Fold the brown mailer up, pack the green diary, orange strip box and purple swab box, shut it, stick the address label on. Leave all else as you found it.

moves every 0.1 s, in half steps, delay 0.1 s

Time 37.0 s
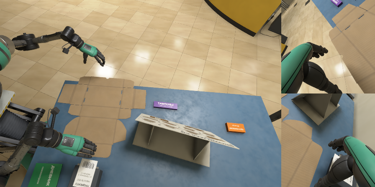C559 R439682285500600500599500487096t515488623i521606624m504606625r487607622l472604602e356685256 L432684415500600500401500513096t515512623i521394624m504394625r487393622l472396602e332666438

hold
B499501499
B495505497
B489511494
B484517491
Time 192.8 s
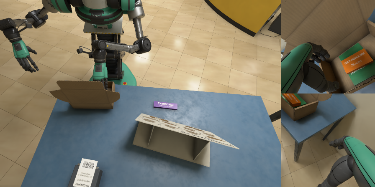C559 R346677409510599513530510405096t515481619i520609623m504613621r488614618l472611598e321666498 L454679374505600498501502600066t515494625i521413625m504412625r487412622l473411609e514671446

L596470530501488492500
L598474525501490492500e565486526
L596480517500492494500e565484531
L595488510500494496500
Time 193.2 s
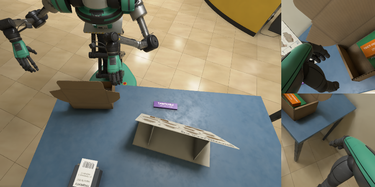C559 R346677409511599514530510405096t515481619i520609623m504613621r488614618l472611598e321666498 L475673380510599498493503600066t515494625i521413625m504412625r487412622l473411609e528669452

L594494501
L595500493501500498500
L594506486
L593514477502504501500
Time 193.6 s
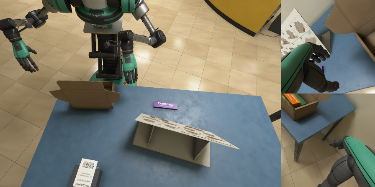C559 R346677409510599513530510405096t515481619i520609623m504613621r488614618l472611598e321666498 L495673379512599498492503600066t515494625i521413625m504412625r487412622l473411609e539666461

L593522468501506503500
L591528461500508504500
L590532459501510507500
L591534457501510507500
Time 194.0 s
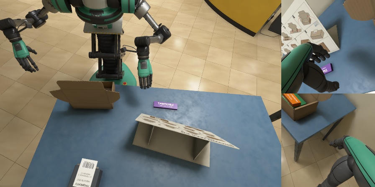C559 R346677409510599513530510405096t515481619i520609623m504613621r488614618l472611598e321666498 L514678372509600499497501600066t515494625i521413625m504412625r487412622l473411609e545664467

L592534455500510506500
L592534455500510504500
L590534454500510504500
L584538457500510506500
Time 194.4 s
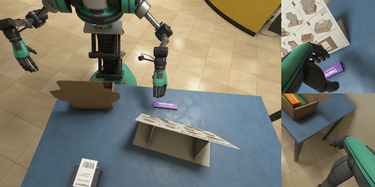C559 R346677409510599513530510405096t515481619i520609623m504613621r488614618l472611598e321666498 L531684364505600500504500600066t515494625i521413625m504412625r487412622l473411609e546662467

L577540460500508506500
L558548469501506503500
L530558484
L509552495
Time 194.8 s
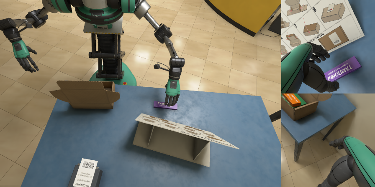C559 R346677409510599513530510405096t515481619i520609623m504613621r488614618l472611598e321666498 L548694356500600501510499599066t515494625i521413625m504412625r487412622l473411609e543661461

L500528500498500499500
hold
hold
hold
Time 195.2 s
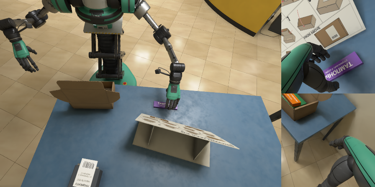C559 R346677409510599513530510405096t515481619i520609623m504613621r488614618l472611598e321666498 L549700355501600500510500599066t515494625i521413625m504412625r487412622l473411609e543662462

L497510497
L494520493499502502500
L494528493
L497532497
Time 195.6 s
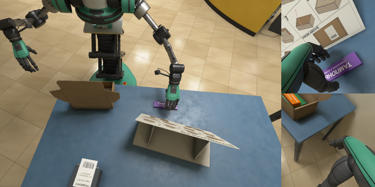C559 R346677409510599513530510405096t515481619i520609623m504613621r488614618l472611598e321666498 L548702355500600500511500599066t515494625i521413625m504412625r487412622l473411609e542663461

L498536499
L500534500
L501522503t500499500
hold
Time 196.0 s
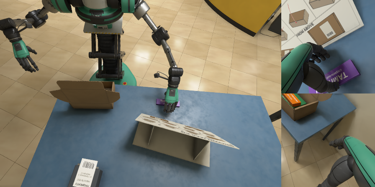C559 R346677409510599513530510405096t515481619i520609623m504613621r488614618l472611598e321666498 L548707354500600500511500599067t515495624i521413625m504412625r487412622l473411609e540664460

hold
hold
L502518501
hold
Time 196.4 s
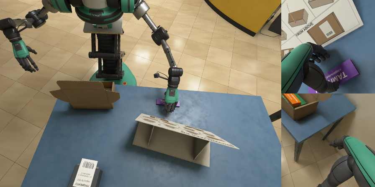C559 R346677409511599513530510405096t515481619i520609623m504613621r488614618l472611598e321666498 L548707354500600500511500599067t514494624i521413625m504412625r487412622l473411609e540664460

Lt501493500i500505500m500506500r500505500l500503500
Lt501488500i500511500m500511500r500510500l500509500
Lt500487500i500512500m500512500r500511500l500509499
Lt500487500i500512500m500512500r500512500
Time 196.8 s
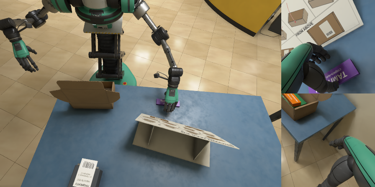C559 R346677410511599513530510405096t515481619i520609623m504613621r488614618l472611598e321666498 L548708354500600501511499599057t515492624i521421625m504420625r487419622l473419611e540664460

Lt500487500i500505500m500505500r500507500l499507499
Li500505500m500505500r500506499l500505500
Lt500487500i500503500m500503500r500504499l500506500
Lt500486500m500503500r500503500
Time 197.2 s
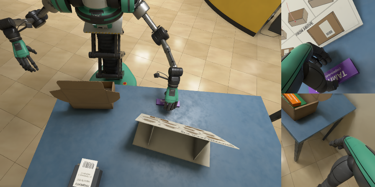C559 R346677410511599513530510405096t515481619i520609623m504613621r488614618l472611598e321666498 L548707355500600501511499599046t515491624i521430626m504429625r487429622l473427609e540664460

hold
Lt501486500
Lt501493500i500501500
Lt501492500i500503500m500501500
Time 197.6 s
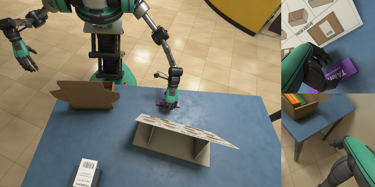C559 R346677410511599513530510405096t515481619i520609623m504613621r488614618l472611598e321666498 L548707355500600501511499599042t514489624i521432625m504432625r487431622l473429609e540664460

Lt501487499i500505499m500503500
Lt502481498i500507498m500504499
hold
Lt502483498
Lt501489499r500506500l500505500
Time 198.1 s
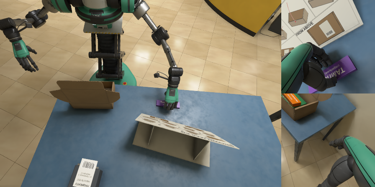C559 R346677410511599513530510405096t515481619i520609623m504613621r488614618l472611598e321666498 L548707355500600500511500599027t515479624i521438624m504435624r487431622l473429609e540664460

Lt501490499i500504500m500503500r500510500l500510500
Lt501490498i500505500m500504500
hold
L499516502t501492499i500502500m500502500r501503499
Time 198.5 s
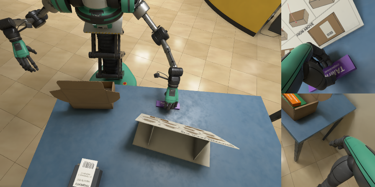C559 R346677409511599513530510405096t515481619i520609623m504613621r488614618l472611598e321666498 L548707354500600499511501599025t515479624i521440624m504437625r487438622l472439609e540665461

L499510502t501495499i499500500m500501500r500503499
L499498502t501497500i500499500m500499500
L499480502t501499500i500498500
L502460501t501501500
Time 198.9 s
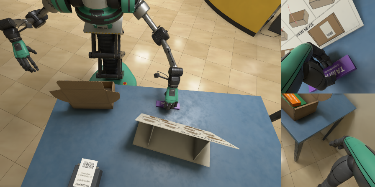C559 R346677409510599514530510405096t515481619i520609623m504613621r488614618l472611598e321666498 L548706354500600500511500599025t515477624i521439624m504436625r487441622l473439609e541664461

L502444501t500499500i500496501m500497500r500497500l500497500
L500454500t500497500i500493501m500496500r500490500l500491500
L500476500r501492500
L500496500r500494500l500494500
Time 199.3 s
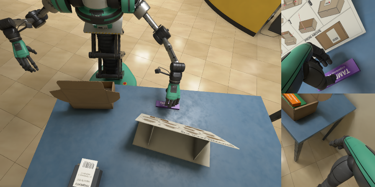C559 R346677409510599513530510405096t515481619i520609623m504613621r488614618l472611598e321666498 L548697354500600500511500599028t516475624i521433625m504432625r487434622l472432609e542662460

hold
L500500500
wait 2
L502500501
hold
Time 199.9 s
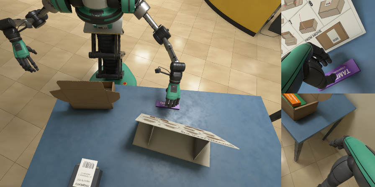C559 R346677409510599513530510405096t515481619i520609623m504613621r488614618l472611598e321666498 L548697354500600500511500599028t516475624i521432625m504432625r487431622l472430609e542662460

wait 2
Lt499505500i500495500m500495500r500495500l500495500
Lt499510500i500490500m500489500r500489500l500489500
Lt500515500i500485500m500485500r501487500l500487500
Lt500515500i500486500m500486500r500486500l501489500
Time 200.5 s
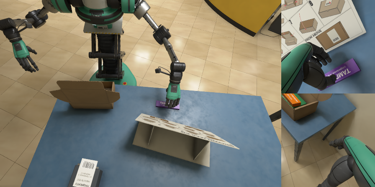C559 R346677409510599513530510405096t515481619i520609623m504613621r488614618l472611598e321666498 L548697354500600500511500599042t515481624i521424625m504424625r487424622l472421609e542662460

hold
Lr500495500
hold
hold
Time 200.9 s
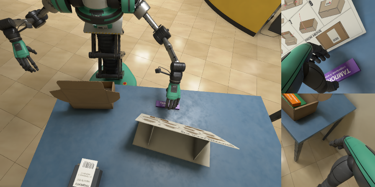C559 R346677409510599513530510405096t515481619i520609623m504613621r488614618l472611598e321666498 L548697354500600500511500599066t515494624i521413625m504413625r488412622l473413609e542662460

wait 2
L512518503501502498500
L521534506
L519542506502502501500
L512540503
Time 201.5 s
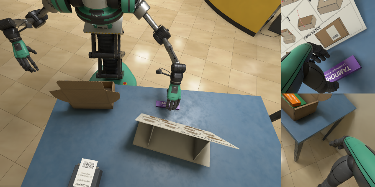C559 R346677409510599513530510405096t515481619i520609623m504613621r488614618l472611598e321666498 L551702355500600500512500599066t515494624i521413625m504413625r488412622l473413609e542663461

L504538502
L499536502
L500522500
hold
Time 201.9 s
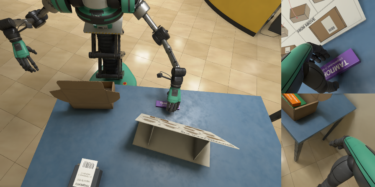C559 R346677409510599513530510405096t515481619i520609623m504613621r488614618l472611598e321666498 L552710355500600501513499599066t515494624i521413625m504413625r488412622l473413609e541664461

hold
hold
Lt500492500i500505500m500506500r500505500l499505500
Lt500487500i500511500m500511500r500511500l499511500
Lt500486500i500512500m500512500r500512500l499511500
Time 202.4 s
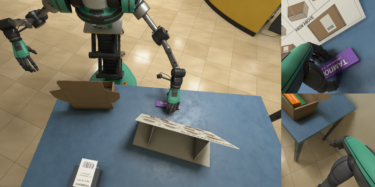C559 R346677409510599513530510405096t515481619i520609623m504613621r488614618l472611598e321666498 L552710355500600501512499599054t515487624i521418625m504419625r488418622l473419609e541664461

Lt500489500i500512500m500512500r500512500l500510500
Lt501500500i500501500m499500500r500506500l500503500
Lt500496500i500502500m500501500r500505500l500502500
Lt501489498i500504499m500501499r500502500
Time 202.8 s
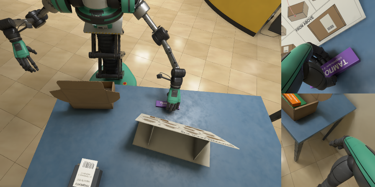C559 R346677409510599513530510405096t515481619i520609623m504613621r488614618l472611598e321666498 L552710355500600501512499599040t515481624i521426626m504425625r488428622l472427609e541664460

Lt501487497i500507498m500503499r500503499
Lt500489498
Lt500488498i500509499m500505500r500503499l500503500
L499496502
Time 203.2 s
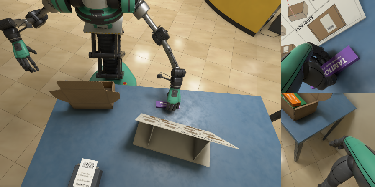C559 R346677409510599514530510405096t515481619i520609623m504613621r488614618l472611598e321666498 L552710355500600501512499599036t516478624i521427625m504427625r487429622l472428609e541664460

L499488502i500508499
L500478500t500487497m500503499
L501468498
L500456500
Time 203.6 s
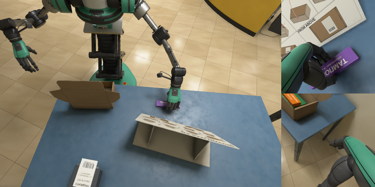C559 R346677409510599514530510405096t515481619i520609623m504613621r488614618l472611598e321666498 L552706355500600501512499599035t516478624i521428625m504428625r487429621l472430609e541663461

L500446500
L500454500
L500476500
hold
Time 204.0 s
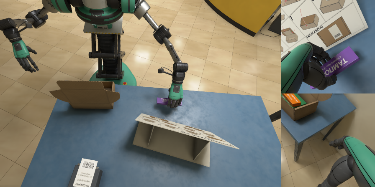C559 R346677409510599513530510405096t515481619i520609623m504613621r488614618l472611598e321666498 L552698355500600501512499599035t516478624i521428625m504428625r487429621l472430609e543661460

hold
L461484510495496496500
L421470520493490491500
L401464525492486488500
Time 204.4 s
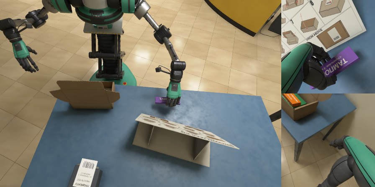C559 R346677409510599514530510405096t515481619i520609623m504613621r488614618l472611598e321666498 L544695357504600498509502600035t516478624i521428625m504428625r487429621l472430609e544663464

L401464525493486491500
L401466525493486491500t499487497
L402468523494486489500
L405466522494488489500
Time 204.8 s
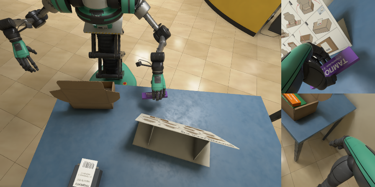C559 R346677409510599514530510405096t515481619i520609623m504613621r488614618l472611598e321666498 L524687362512599493499508600035t516478624i521428625m504428625r487429621l472430609e543667467

L403464521493488491500
L402466523495488491500
L402470523495488491500
L402474519496492494500
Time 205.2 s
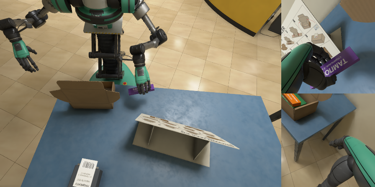C559 R346677409510599514530510405096t515481619i520609623m504613621r488614618l472611598e321666498 L503680367520597489490513599035t515478624i521428625m504428625r487429621l472430609e535670461

L403478517497496497500
L402484514500498500500
L402490514
L402496512505504504500
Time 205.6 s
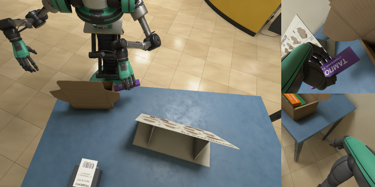C559 R346677409510599514530510405096t515481619i520609623m504613621r488614618l472611598e321666498 L485677369521597488488515598035t515478624i521428625m504428625r487429621l472430609e527672454

L401500510506508507500
L400504507508510512500e445502471
L401510505509512515500
L401512505509514515500
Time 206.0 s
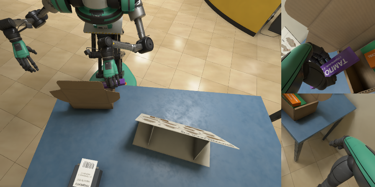C559 R346677409510599514530510405096t515481619i520609623m504613621r488614618l472611598e321666498 L461678371513599493494508599035t515478624i521428625m504428625r487429621l472430609e511673446

L402514503509514515500
L404516502509514515500e448500485
L412518499507514514500e470486479
L439528486504510510500e496474477
